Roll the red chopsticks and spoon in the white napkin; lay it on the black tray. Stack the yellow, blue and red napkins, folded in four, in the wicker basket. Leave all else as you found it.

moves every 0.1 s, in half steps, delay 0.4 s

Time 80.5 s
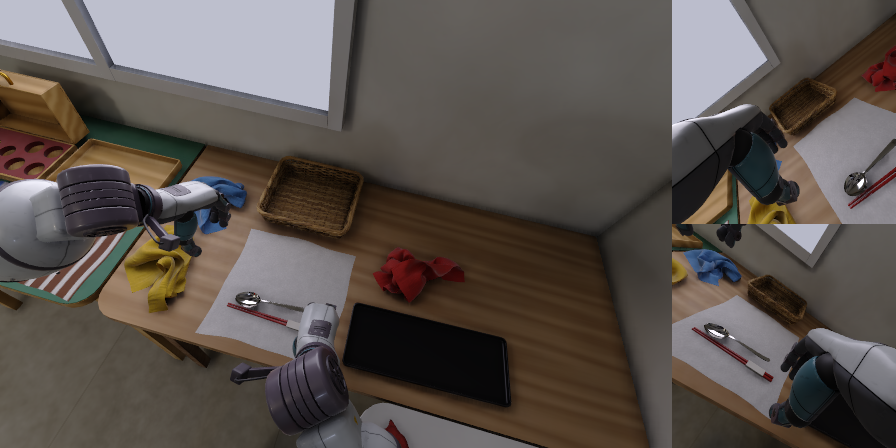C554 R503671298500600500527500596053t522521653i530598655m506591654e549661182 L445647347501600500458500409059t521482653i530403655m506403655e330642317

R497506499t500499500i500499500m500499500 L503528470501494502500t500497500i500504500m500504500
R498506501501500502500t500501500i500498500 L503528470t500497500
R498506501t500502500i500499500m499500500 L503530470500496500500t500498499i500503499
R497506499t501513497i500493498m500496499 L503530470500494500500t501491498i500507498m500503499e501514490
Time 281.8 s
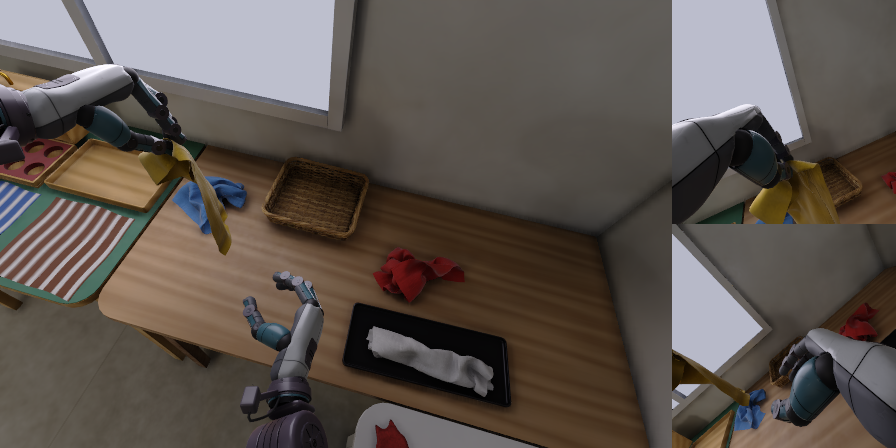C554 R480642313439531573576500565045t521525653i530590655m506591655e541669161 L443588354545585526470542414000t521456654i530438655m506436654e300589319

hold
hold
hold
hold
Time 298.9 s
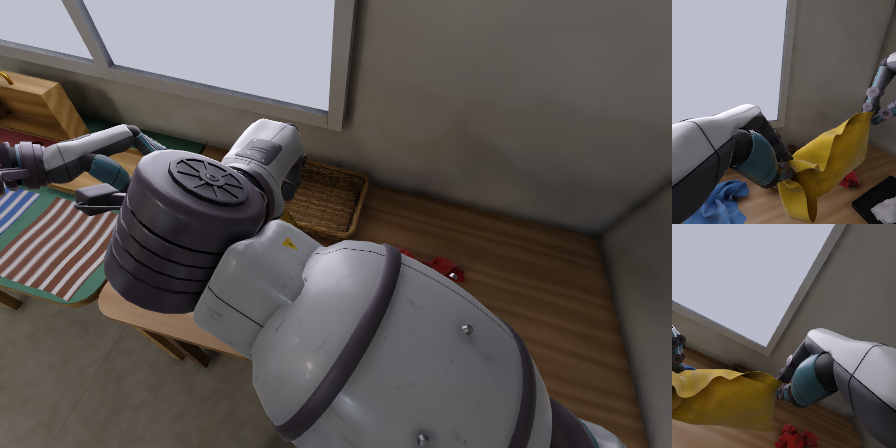C554 R487588329505594535535466587000t519549654i530564655m505559653e567580225 L439611348571570493463528411000t521456654i530438655m506436654e280591301

L528538485483492487500e519536512
L528532488485494488500
L516520492491496494500
hold
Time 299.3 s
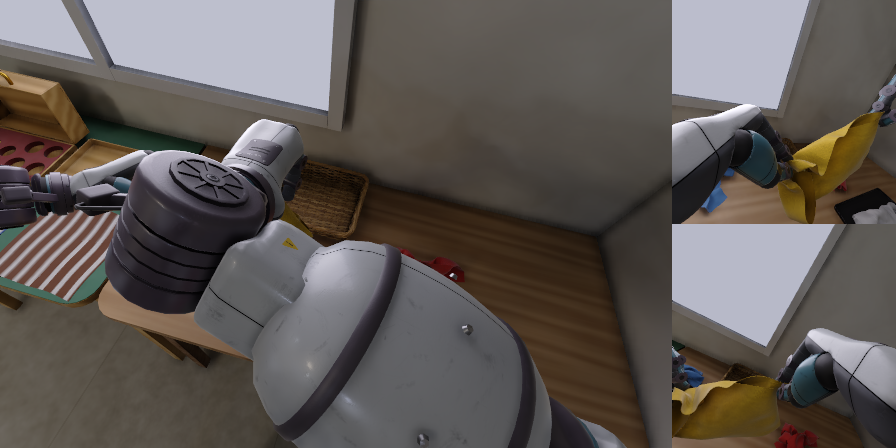C554 R487588329505594535535466587000t519549654i530564655m505559653e567580225 L444620345579559487471518406000t521456654i530438655m506436654e281596302

hold
L500500500
hold
Lt502490497i500502499m500498500
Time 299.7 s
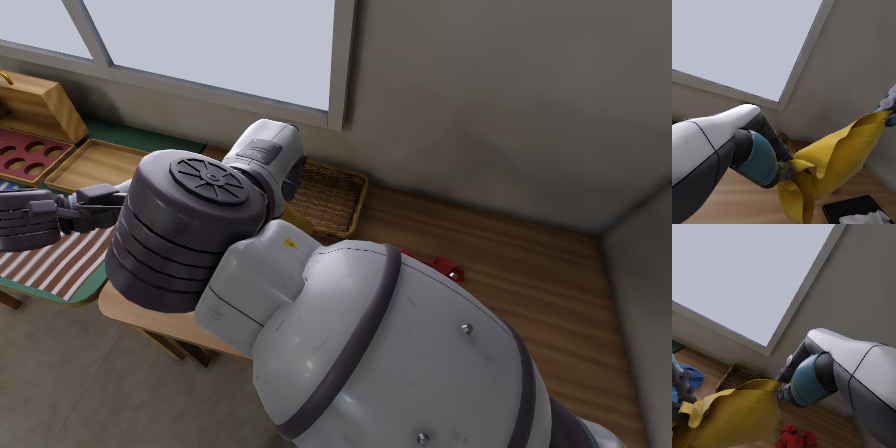C554 R487588330505594535535466587000t519549654i530564655m505559653e567580225 L449625343584553485476511404000t521456654i530438655m506436654e285603304

Lt501505499i500484502m500485501
Lt501517500i500475501m500478501
Lt500521500i500476500m500483499
Li500483499m500486500
Lt500506500i500493499
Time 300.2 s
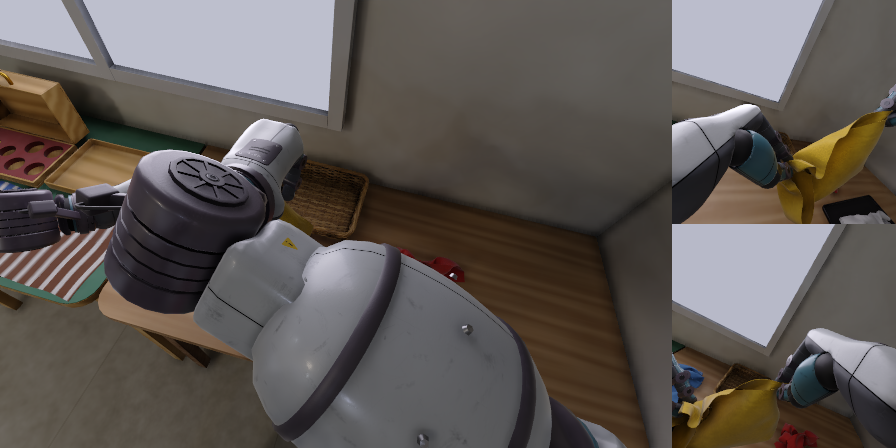C554 R487588329505594535535466587000t519549654i530564655m505559653e567580225 L449625343583553485476511404000t521456654i530438655m506436654e285603304

hold
hold
hold
hold
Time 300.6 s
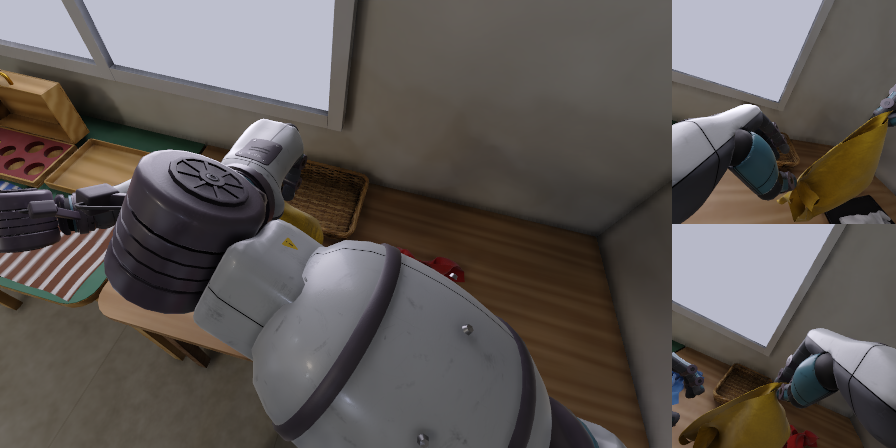C554 R487588329505594535535466587000t519549654i530564655m505559653e567580225 L449625343583553485476511404039t521473653i530412655m506414654e285603304

hold
hold
hold
hold
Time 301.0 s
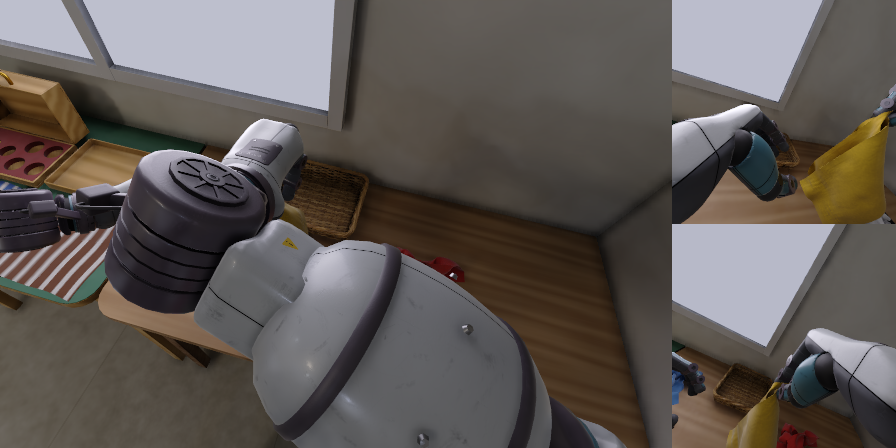C554 R487588329505594535535466587000t519549654i530564655m505559653e567580225 L449625343583553485476511404044t521474653i530410655m506410655e285603304

hold
L488506500498500497500
L477512500494498494500
L467516499494496494500
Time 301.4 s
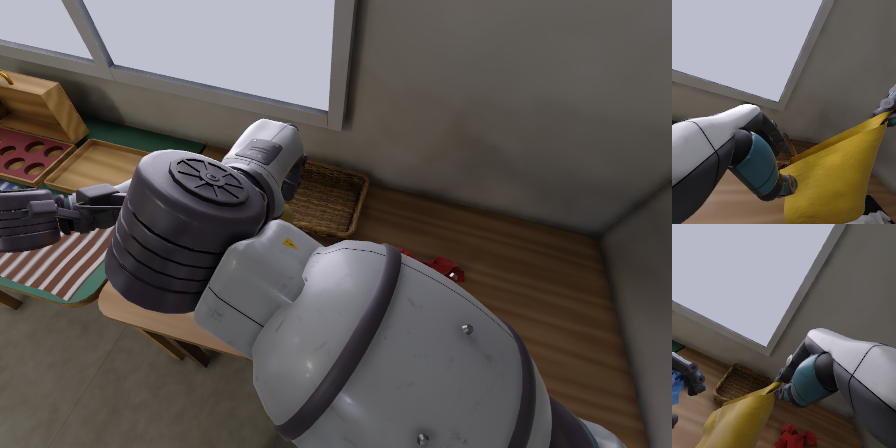C554 R487588329505594535535466587000t519549654i530564655m505559653e567580225 L449625343583553485476511404044t521474654i530410655m506410655e285603304

L466516498491496494500
L464516499491498494500
L462518500491498494500
L463520502491496494500
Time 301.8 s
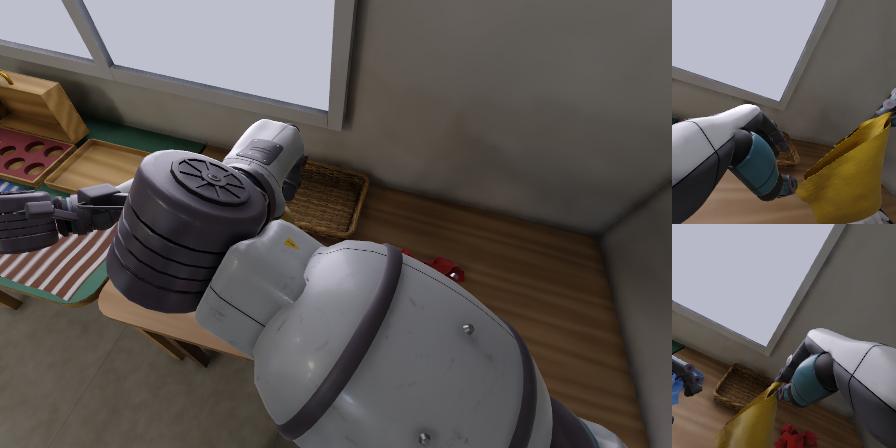C554 R488588329505594535535466587000t519549654i530564655m505559653e567580225 L447626343584551484476510403044t521474654i530410655m506410655e283602302

L465518501491496494500
L468516501493498493500
L472512501494498494500
L483508499
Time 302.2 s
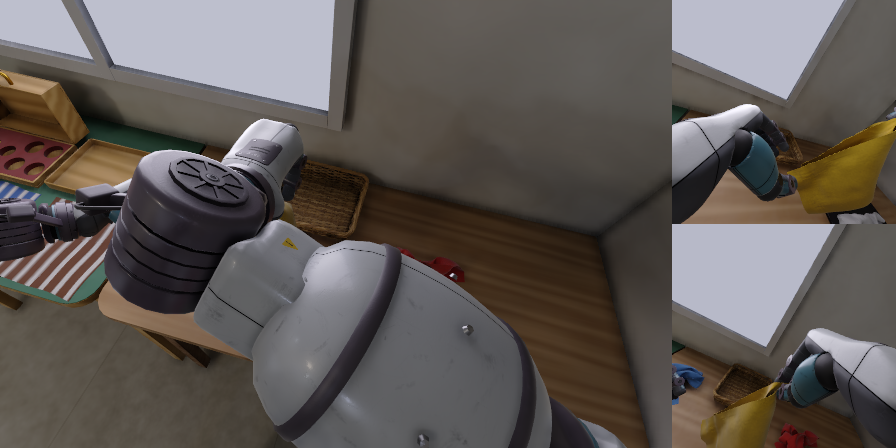C554 R487588329505594535535466587000t519549654i530564655m505559653e567580225 L439630343587546484479505402044t521474654i530410655m506410655e277598296

hold
hold
hold
hold
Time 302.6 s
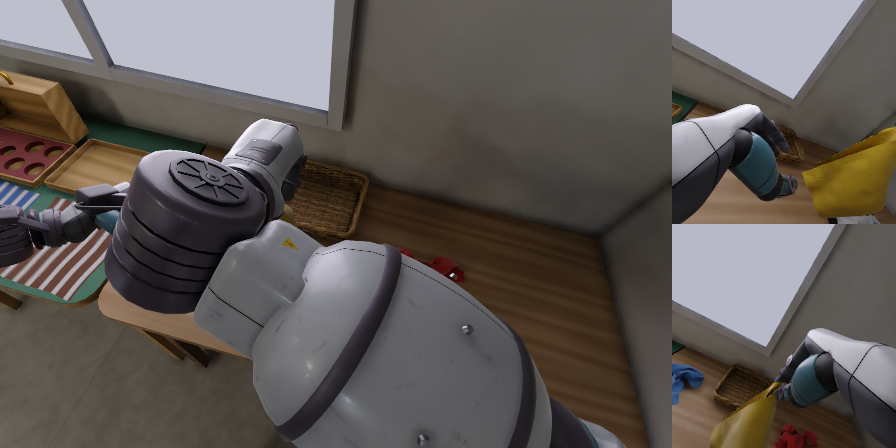C554 R487588329505594535535466587000t519549654i530564655m505559653e567580225 L433633343589541483481501402044t521474654i530410655m506410655e272594292

hold
hold
hold
hold
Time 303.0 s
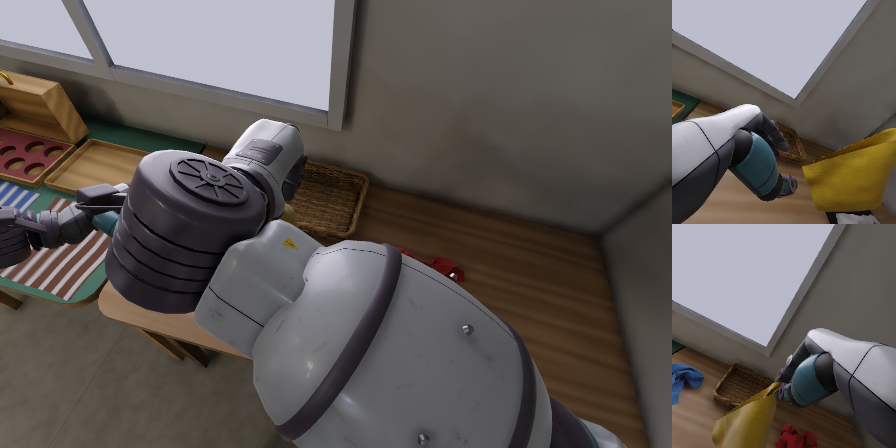C554 R487588329505594535535466587000t519549654i530564655m505559653e567580225 L432633343590541483481500402044t521474654i530410655m506410655e272594291

hold
hold
hold
hold
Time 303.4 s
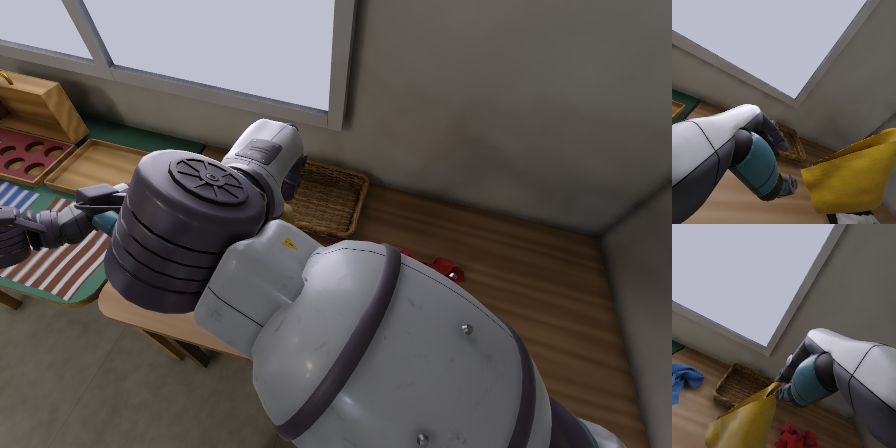C554 R487588329505594535535466587000t519549654i530564655m505559653e567580225 L432633343590541483481500402044t521474654i530410655m506410655e272594291

hold
hold
hold
hold
